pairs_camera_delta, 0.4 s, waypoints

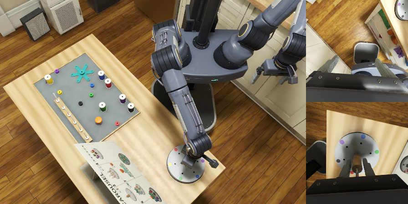R 155 250 1120, -5 45 89, -53 74 -41, 35. L 472 -87 1067, -5 45 89, -100 -1 -5, 110. Base. Camera 1185, 5 -45 -89

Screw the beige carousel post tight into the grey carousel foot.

R: position x=-1 y=-1 z=+0 rotation rx=+2.5 ry=-23.3 rz=-45.9 | L: position x=+0 y=+0 z=+0 rotation rx=+0.0 ry=+0.1 rz=+0.0 | base forward=+0 left=+0 turn_left=+0.0
